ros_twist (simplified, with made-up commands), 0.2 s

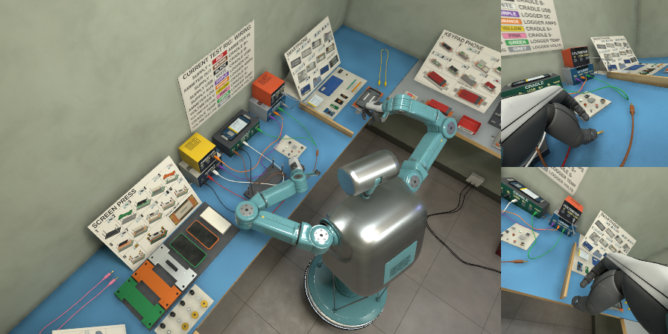R 469 -309 223, 0 4 -100, 100 -7 -1, 11, tips 15 29 124, 15 65 125, 6 44 74. L 527 16 42, 15 -57 -81, -98 2 -20, 10, tips 15 -29 124, 15 -65 126, 7 -43 75. Base. Camera -104 716 1474, 45 -29 -85, -55 -83 -1

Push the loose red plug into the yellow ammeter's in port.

right_twist: {linear: {x: 0.000, y: 0.000, z: 0.000}, angular: {x: 0.00, y: 0.00, z: 0.00}}
right_gripper: {position: 0.010}
right_thumb: {thumb_x: 0.000, thumb_y: 0.000, thumb_z: 0.000}
right_index: {index_x: 0.000, index_y: 0.000, index_z: 0.000}
right_middle: {middle_x: 0.000, middle_y: 0.000, middle_z: 0.000}
left_twist: {linear: {x: 0.004, y: 0.005, z: -0.043}, angular: {x: 0.05, y: -0.12, z: -0.05}}
left_gripper: {position: 0.010}
left_thumb: {thumb_x: 0.000, thumb_y: 0.000, thumb_z: 0.000}
left_index: {index_x: 0.000, index_y: 0.000, index_z: 0.000}
left_middle: {middle_x: 0.000, middle_y: 0.000, middle_z: 0.000}
cmd_vel: {linear: {x: 0.000, y: 0.000}, angular: {z: 0.00}}
